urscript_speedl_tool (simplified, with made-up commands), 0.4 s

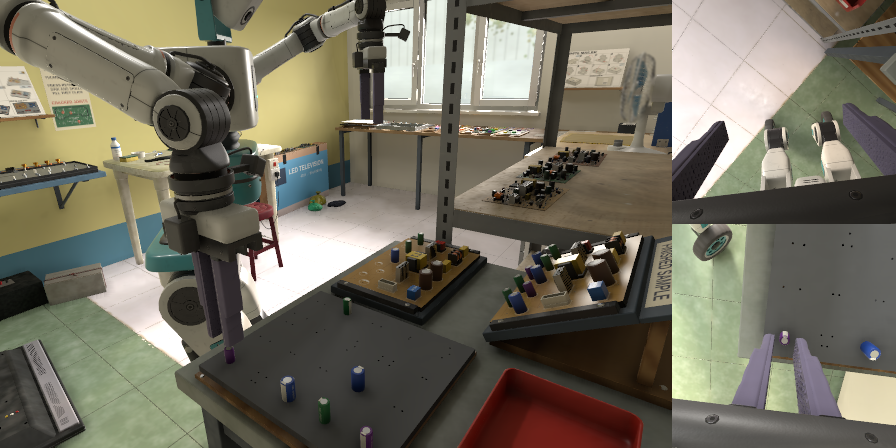R -151 294 441, 0 100 0, 77 0 -63, 22. L 90 99 1109, 0 100 0, 16 0 -99, 128. Base. Camera 1217, -1 34 94, 100 4 0

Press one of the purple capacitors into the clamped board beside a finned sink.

right: speedl(in_tool([-0.001, 0.000, 0.016, 0.00, 0.00, 0.00]), a=5)
right: rq_move(211)
left: speedl(in_tool([0.000, 0.000, 0.000, 0.00, 0.00, 0.00]), a=5)
left: rq_move(0)
set_base([0.000, 0.000, 0.000])
